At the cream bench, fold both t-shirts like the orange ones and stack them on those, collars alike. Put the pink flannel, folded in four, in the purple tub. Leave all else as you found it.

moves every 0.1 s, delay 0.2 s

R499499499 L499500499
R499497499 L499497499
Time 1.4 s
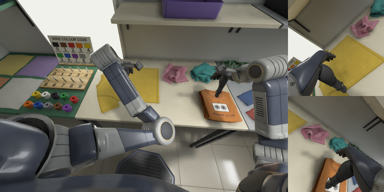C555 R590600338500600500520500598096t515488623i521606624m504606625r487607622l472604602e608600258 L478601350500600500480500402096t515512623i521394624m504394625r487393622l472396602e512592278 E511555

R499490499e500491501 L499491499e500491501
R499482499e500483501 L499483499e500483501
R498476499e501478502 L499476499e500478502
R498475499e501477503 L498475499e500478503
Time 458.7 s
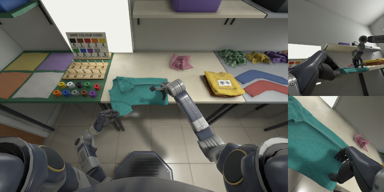C555 R532643355500600500500500600052t515513624i521580626m504580625r487581622l472582609e574623270 L460641317582527550500588453000t514464625i518449625m504451626r488453622l473451609e464627230 E500555

Ri501500501
hold
hold
hold
Ri500501499
Rm499501499
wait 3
Rm500500501
Ri500499501
hold
hold
R500499499t500499501i500501500m501500500l500501500
R502494498501500502500m501501500r500501500l500502500
R504488497502500504500t500498500i499503499m501503500r500503500l500503500
R506484496503500507500t500498500i500502500m500502500
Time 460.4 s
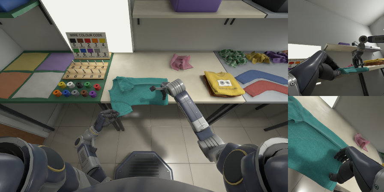C555 R532643355500600500500500600052t515513624i521580626m504581625r487581622l472582609e574623270 L460641317582527550500588453000t514464625i518449625m504451626r488453622l473451609e464627230 E500555

R508484494503500509500i500502500m500502500l500502500
R510490492503500511500
R511496490504499513500t500499500i500501500
R512498488504499514500
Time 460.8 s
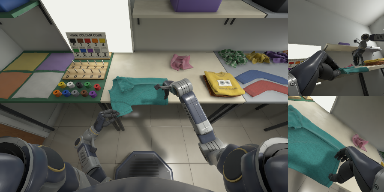C555 R534637354490599504500496600057t515511625i521583626m504583625r487584622l472586609e574624266 L460641317582527550500588453000t514464625i518449625m504451626r488453622l473451609e464627230 E500555

R512499488503499514500m500501500r500501500
R511499488503499514500
R511499487503498515500
R510500487503498514500
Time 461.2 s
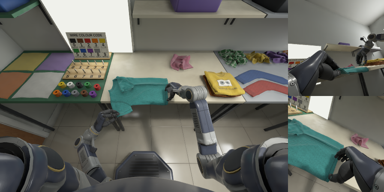C555 R539636350470595508500491600059t515510625i521584626m504584625r487584622l472586609e568628253 L460641317582527550500588453000t514464625i518449625m504451626r488453622l473451609e464627230 E500555

R510500488503498514500t500499500l500501500
R509500489504498513500
R508501490504498512500
R507501491504498511500
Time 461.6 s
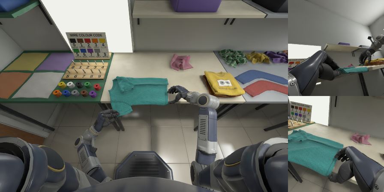C555 R542635345450586512500486599059t515510625i521584626m504584625r487585622l472587609e559630244 L460641317582527550500588453000t514464625i518449625m504451626r488453622l473451609e464627230 E500555

R507501492505498510500
R506501492507498510500
R504502493508498509500
R504503494510497509500
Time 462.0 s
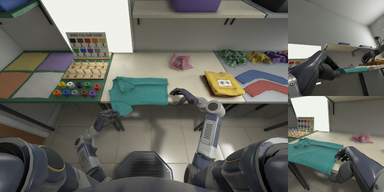C555 R545635341436575516500479598060t515509625i521584626m504584625r487585622l472588609e552631241 L460641317582527550500588453000t514464625i518449625m504451626r488453622l473451609e464627230 E500555

R505504494511497509500
R504505494512497508500
R504506494513497507500
R503506495514497506500
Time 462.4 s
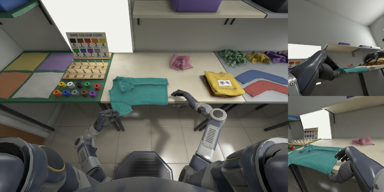C555 R547636339425562523500465594060t515509625i521584626m504584625r487585622l472588609e547630239 L460641317582527550500588453000t514464625i518449625m504451626r488453622l473451609e464627230 E500555

R502505496514497504500
R502505497514498502500
R501506498514499501500
R500507500515500501500
